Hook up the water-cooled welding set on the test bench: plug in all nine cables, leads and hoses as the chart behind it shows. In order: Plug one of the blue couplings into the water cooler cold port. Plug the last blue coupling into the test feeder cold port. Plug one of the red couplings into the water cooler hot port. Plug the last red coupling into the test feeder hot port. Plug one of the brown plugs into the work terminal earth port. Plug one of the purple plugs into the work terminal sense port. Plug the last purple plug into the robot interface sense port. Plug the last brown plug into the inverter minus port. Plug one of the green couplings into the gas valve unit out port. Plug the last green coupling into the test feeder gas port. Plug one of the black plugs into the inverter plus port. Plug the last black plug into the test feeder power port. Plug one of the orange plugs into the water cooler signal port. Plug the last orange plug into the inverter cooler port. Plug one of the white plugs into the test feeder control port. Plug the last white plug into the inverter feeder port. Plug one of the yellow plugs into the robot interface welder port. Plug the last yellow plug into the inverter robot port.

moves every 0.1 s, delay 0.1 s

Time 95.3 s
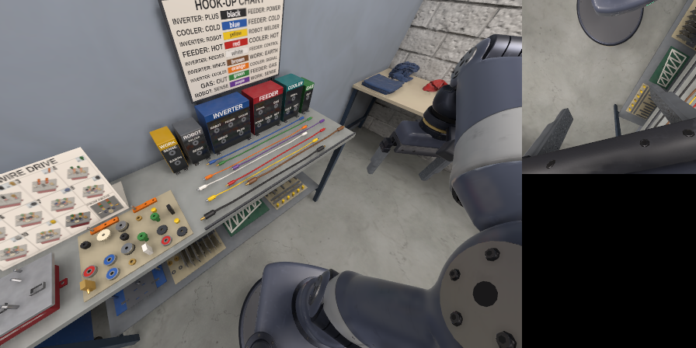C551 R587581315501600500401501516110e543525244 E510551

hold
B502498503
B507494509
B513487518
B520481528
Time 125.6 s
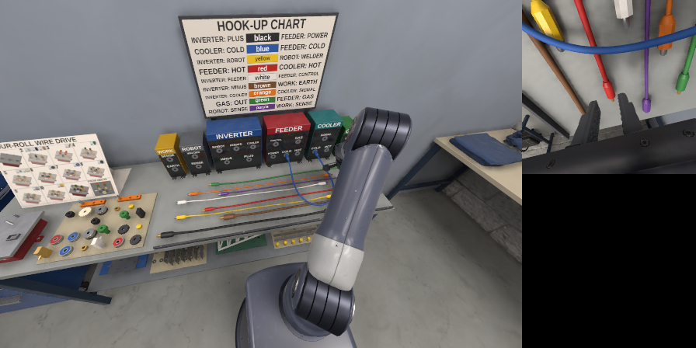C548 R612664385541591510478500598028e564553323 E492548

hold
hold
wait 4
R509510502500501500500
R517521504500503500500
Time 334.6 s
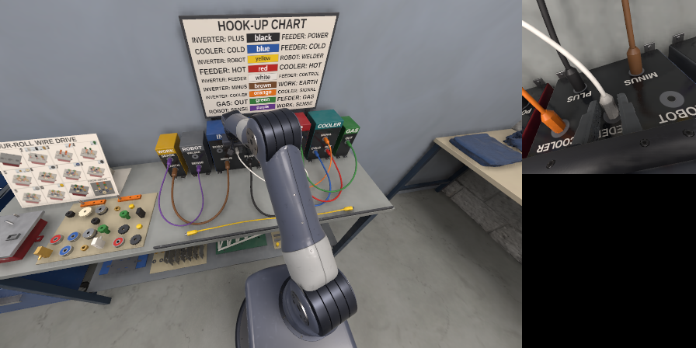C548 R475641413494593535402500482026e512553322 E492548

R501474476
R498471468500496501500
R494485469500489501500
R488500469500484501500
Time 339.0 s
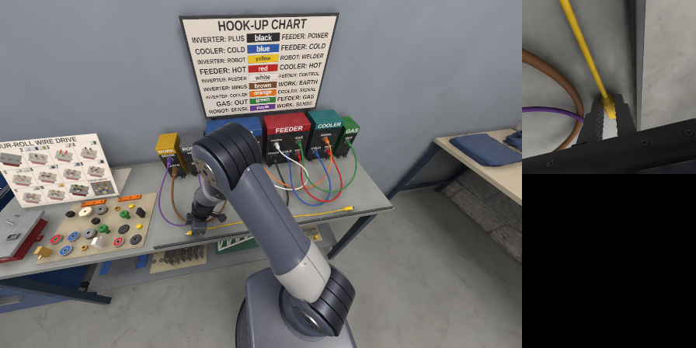C548 R434676325459591488528500404018e491551304 E492548

hold
R500482501
R499466502500501500500
R498462505500507500500
R497465509500514500500
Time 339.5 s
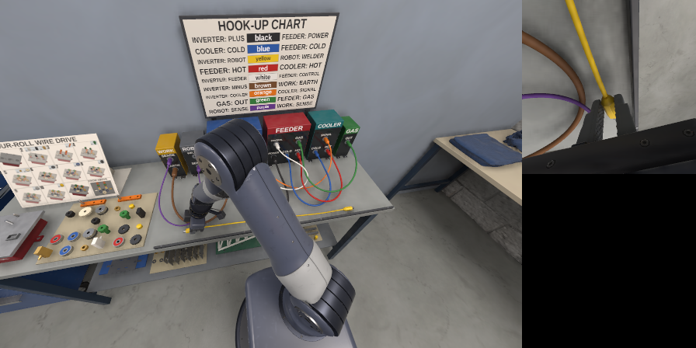C548 R434669325459591489527500404018e495547301 E492548

R495463514500517500500
R494462518500518500500
R495468521500518500500
R497476522500518500500
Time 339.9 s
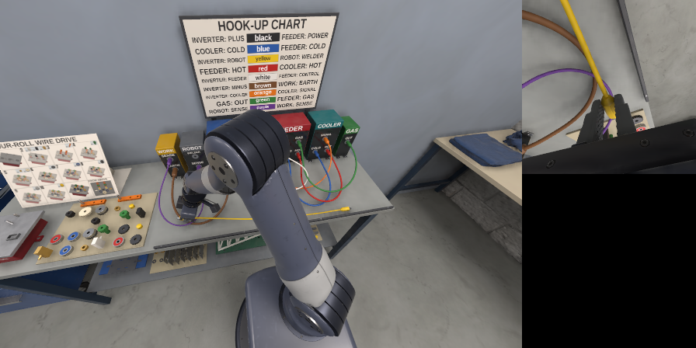C548 R431653331458591499504500400018e502540295 E492548

R498482522500519501500
R498485522500519501500
R498487523500518500500
R499488524500519500500
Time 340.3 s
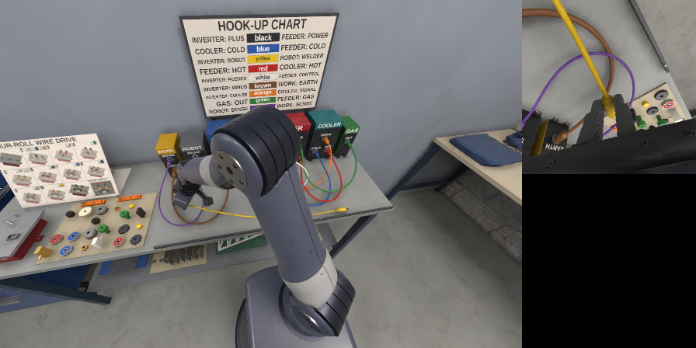C548 R430645341459590510476500403018e504538293 E492548

R499490524500519500500
R499491525500519500500
R499493525500518500500
R500494524500518500500
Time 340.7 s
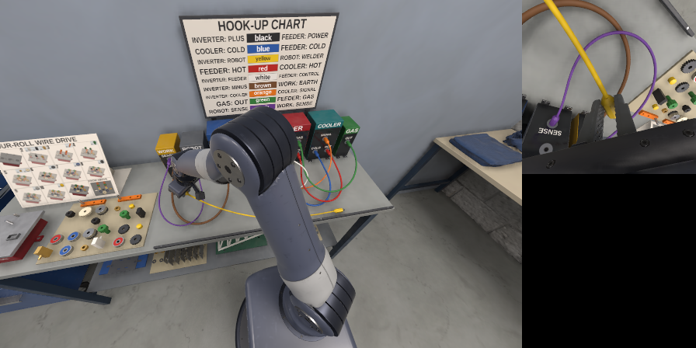C548 R429640352463591521450499413018e503539294 E492548

R500496525501519500500
R499497526501519500500
R499500526500519500500
R500502526500519500500
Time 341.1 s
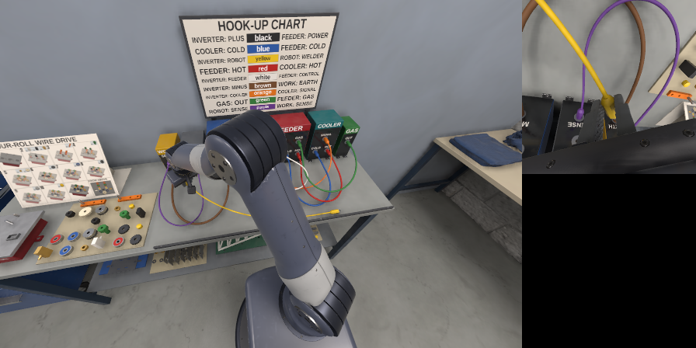C548 R428639363471591530428500431018e500542298 E492548

R500504525500518500500
R500505524500518500500
R500505522501518500500
R500505524501518500500
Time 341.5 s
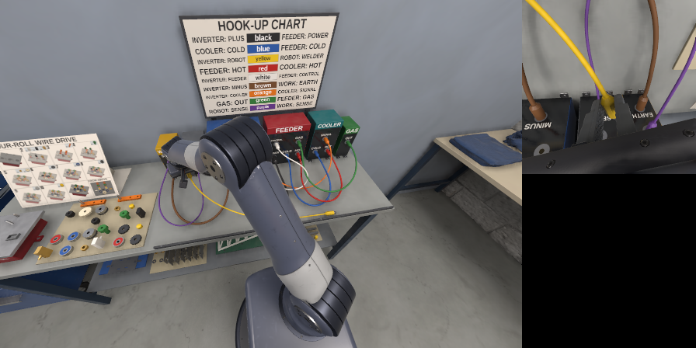C548 R427641374480591537411500453018e495548303 E492548

R498508534500517500500
R496512543500515500500
R496510539500510500500
R497505528501505500500
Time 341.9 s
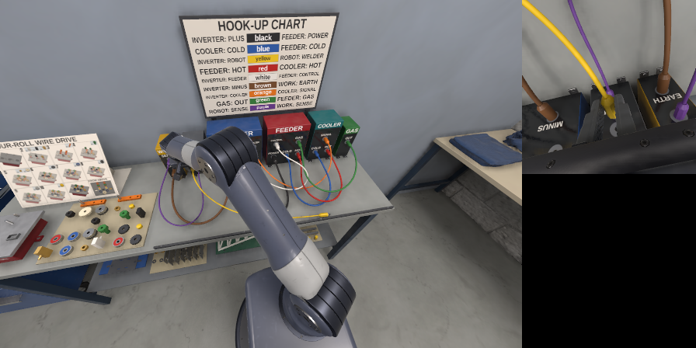C548 R426645389491591541403500477018e488559312 E492548

R499501514
hold
R501498500
hold
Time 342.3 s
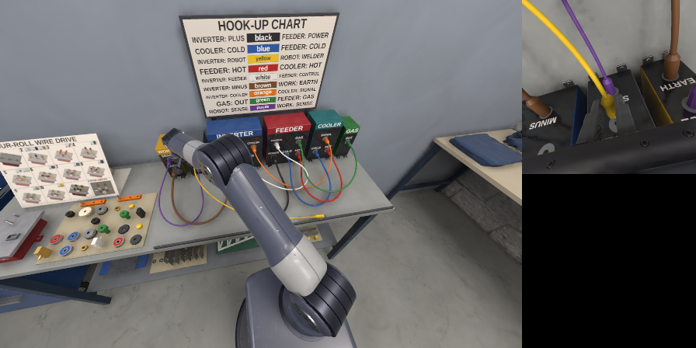C548 R425646397493590542402500482018e486565316 E492548

hold
R501498503
R501498507
R500499508
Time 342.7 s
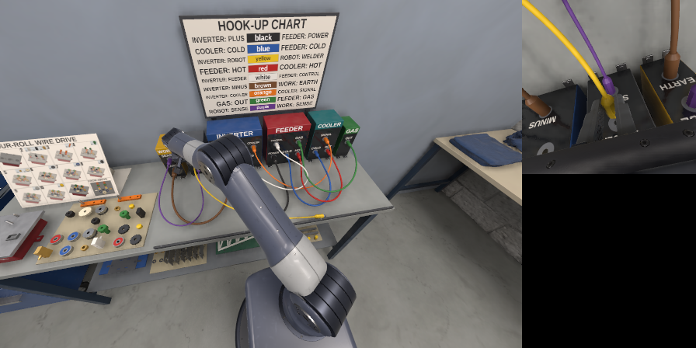C548 R425646397492590542402500482018e486566317 E492548

R499498508
R499499508
R500499509
R499499510
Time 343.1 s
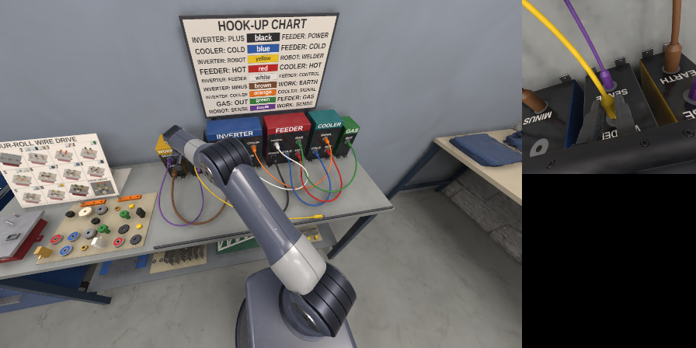C548 R424646401493591542402500482018e485569319 E492548

R499500511
R499500512
R499500512501500501500
hold
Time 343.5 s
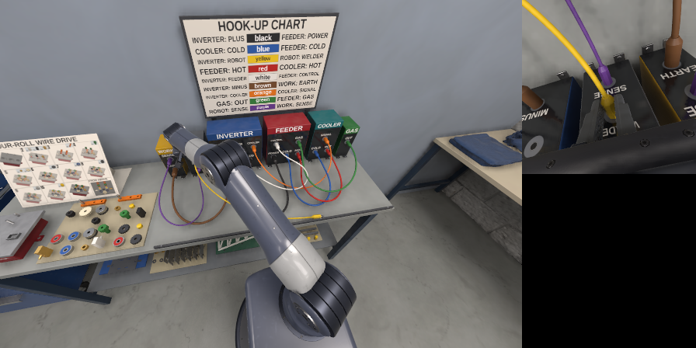C548 R424646404493591541402501482018e484573322 E492548

hold
hold
R500500503
R501499498
